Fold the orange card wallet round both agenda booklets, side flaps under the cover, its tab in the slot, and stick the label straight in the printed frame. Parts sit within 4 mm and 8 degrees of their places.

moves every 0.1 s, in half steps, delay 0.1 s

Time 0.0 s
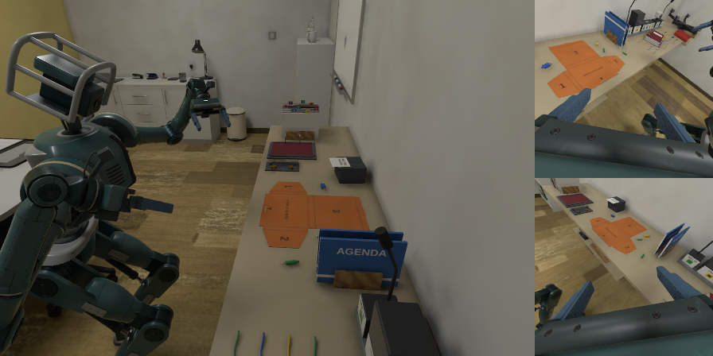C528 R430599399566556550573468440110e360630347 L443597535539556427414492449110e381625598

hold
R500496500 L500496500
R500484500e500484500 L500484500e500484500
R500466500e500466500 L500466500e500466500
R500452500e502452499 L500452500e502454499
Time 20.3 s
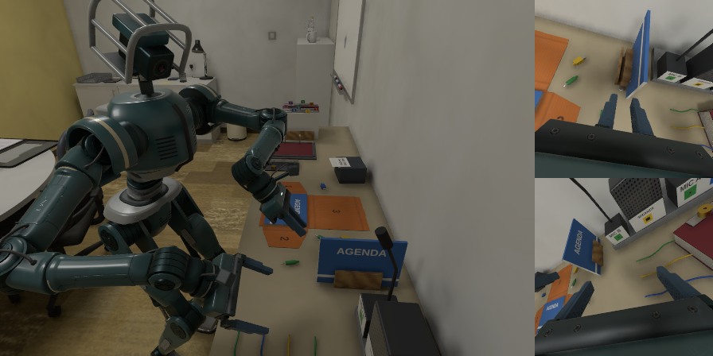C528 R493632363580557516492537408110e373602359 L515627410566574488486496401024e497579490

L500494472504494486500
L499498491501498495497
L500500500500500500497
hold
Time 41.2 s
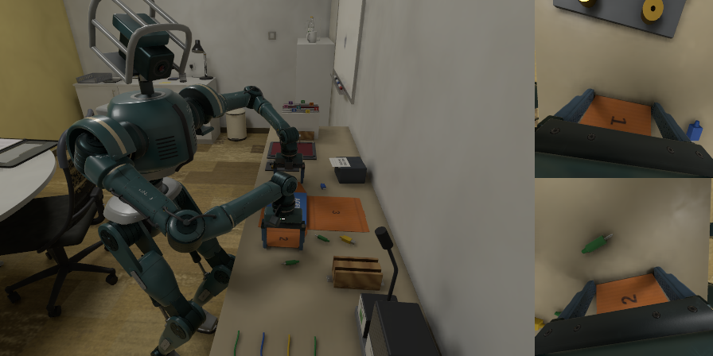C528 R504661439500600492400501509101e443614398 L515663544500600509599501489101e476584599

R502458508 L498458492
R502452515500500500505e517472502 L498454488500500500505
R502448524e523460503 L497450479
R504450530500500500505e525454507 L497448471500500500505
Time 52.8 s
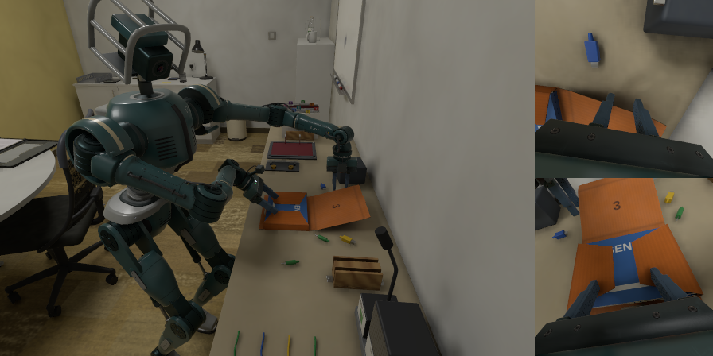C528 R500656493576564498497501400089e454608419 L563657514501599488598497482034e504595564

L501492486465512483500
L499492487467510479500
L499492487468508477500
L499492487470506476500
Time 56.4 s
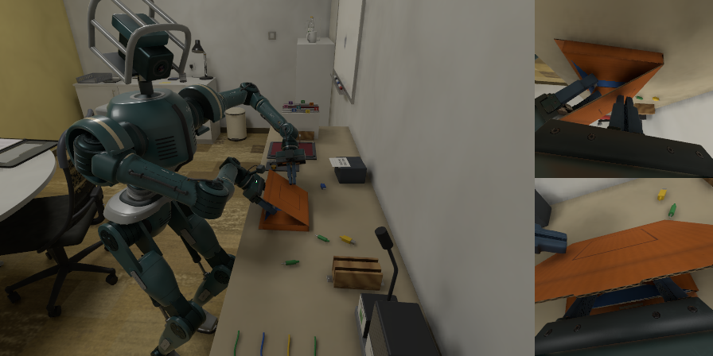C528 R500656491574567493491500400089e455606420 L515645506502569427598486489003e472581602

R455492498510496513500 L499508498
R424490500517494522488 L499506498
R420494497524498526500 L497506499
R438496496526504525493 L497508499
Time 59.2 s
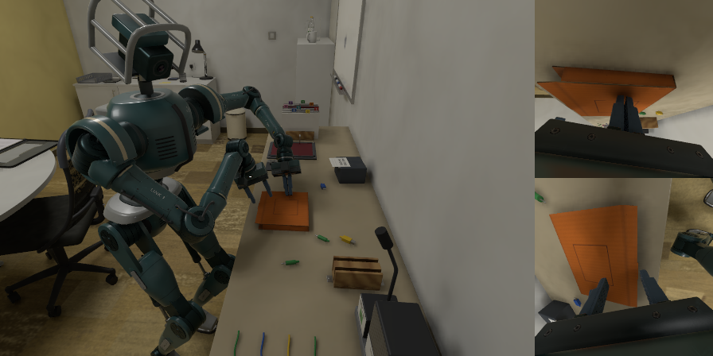C528 R489648491537592507407538499055e444625421 L512657505507575434598482489003e474585601

R514502501500522500500
R507502500
R503500501500502500500
hold
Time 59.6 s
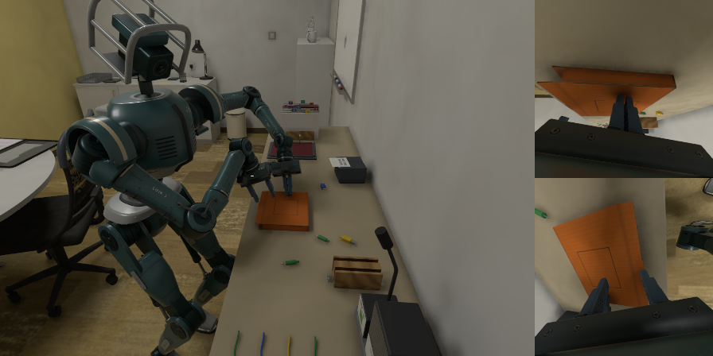C528 R491648492538593503408537508055e445625423 L512657505507575434598482489003e474585601

hold
hold
R506514499
R509528499
R507532500500502500500
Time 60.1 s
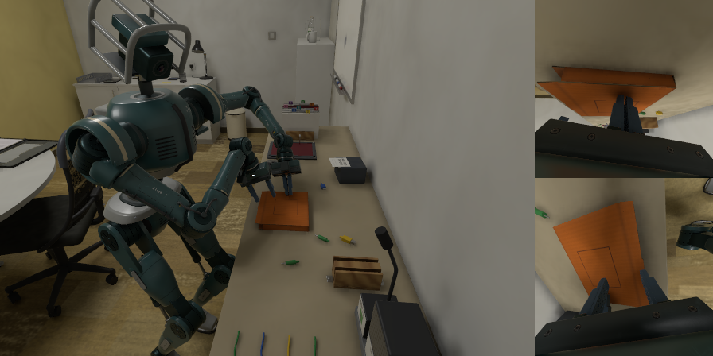C528 R491649492538592503408538509055e445625424 L512657505507575434598482489003e474585601

R503526501 L503510498
R502520499 L511496491503498505500
R502516499 L525482479505498509500
R502516499 L550482458505500513500
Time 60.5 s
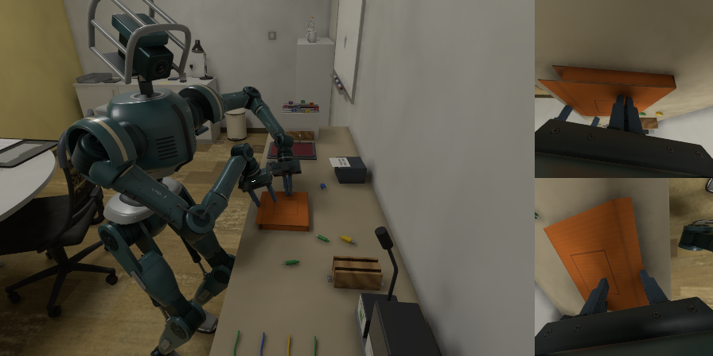C528 R492654492538592503408538509055e443627423 L514656504505576435598485490003e476587599

R502514499 L565490444508500518500e563558441
R503514498 L575498438510498522500
R503514498 L574502439510498522500
R503514498 L567512443509498520500
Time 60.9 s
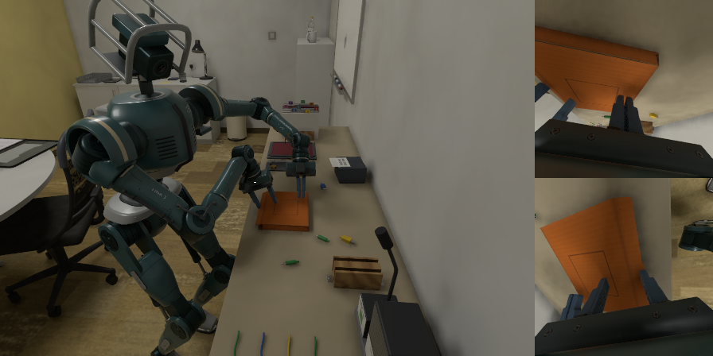C528 R492655492538592503408538509055e443627423 L525654494496579439599496489003e486596589

R503514498 L557522451507500517500
R503514498 L534538471
R506512499 L511548491
R510512497501500502500 L497536502500498500500
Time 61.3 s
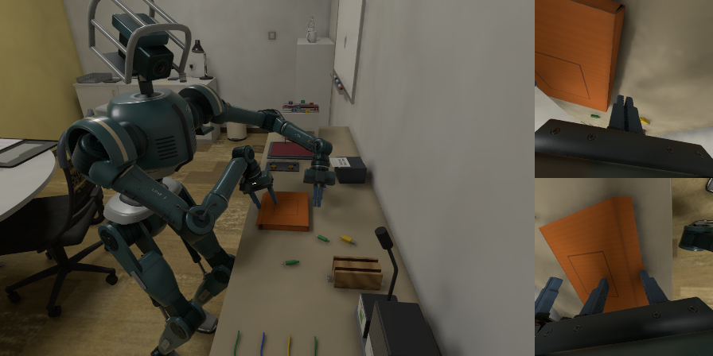C528 R492656492538593503408537509055e443627423 L536658484487581443599509489003e496604573

R514512497502500503500 L492514502
R521512497500500504500 L492502502
R521512497500500504500 L489500502
R523512496501500506500 L487500501
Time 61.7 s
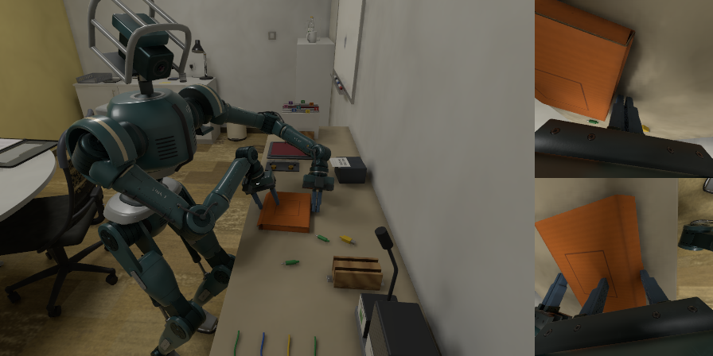C528 R495657492534594503406534509056e444626424 L535663485487581443599509490003e495605574

R523510496501500506500 L484500500
R526508497 L480500502
R526506497501500502500 L478502501
R523506496
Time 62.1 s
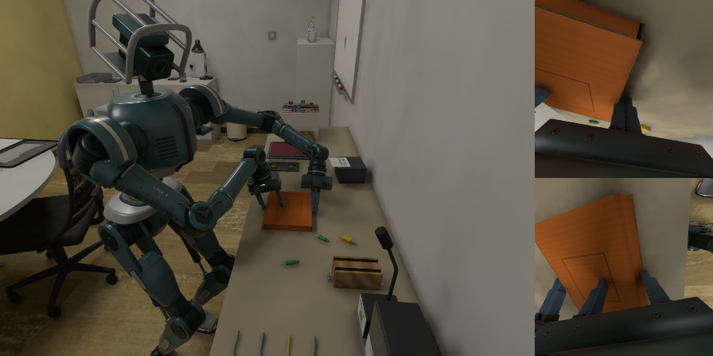C528 R498658491529596504404528509058e445625426 L534662485489582443599507492000e494605575

R520508495500502500500
R511512496501502502500 L487502494
R504514495501500502506 L494502494
R495510496 L503500494
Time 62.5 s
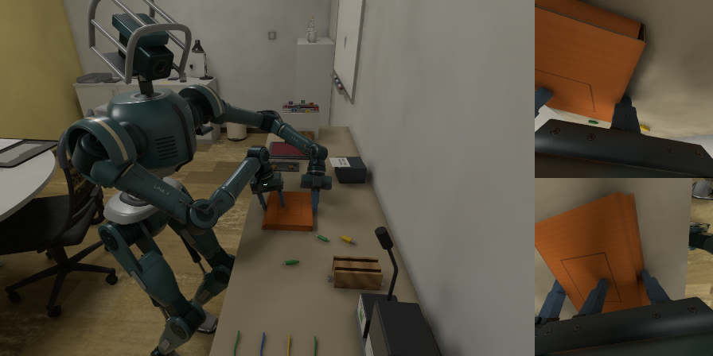C528 R498658492525597504404525509059e445624427 L534663486489582443599507492000e494605575

R487500498500500496500 L510498494
R483482498498500492500 L510482494
R488460500498500488500 L508464498
R491448501498500485500 L503454501
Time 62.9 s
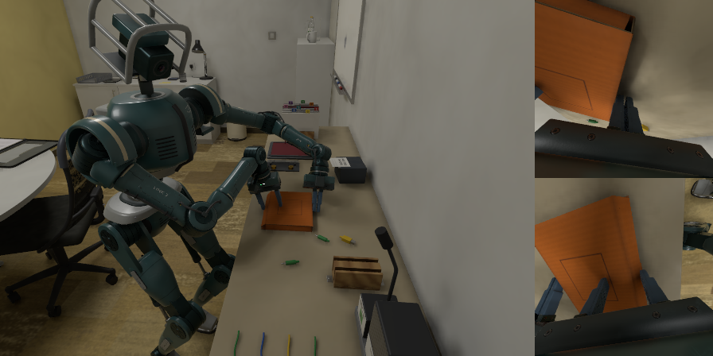C528 R496657491528596504404528509055e445625425 L536661485487581443599509490003e495605573

R491450501500500484500e514478485 L503458501
R494468501498500489500e516476484 L502474499
Re513480490 L500490500
hold
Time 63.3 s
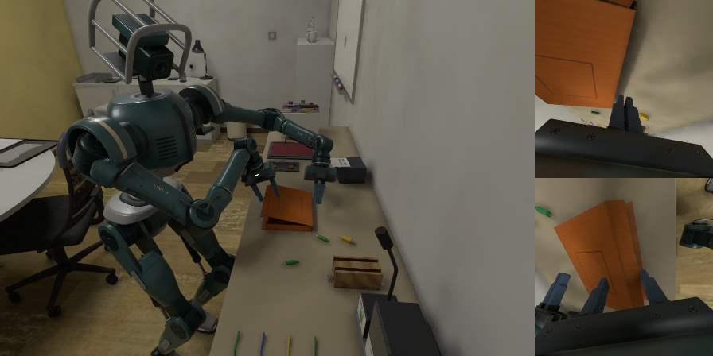C528 R494647491538592503408538509055e447622423 L536653485487581443599509490003e496602574

R500500500
hold
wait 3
L497500499
hold
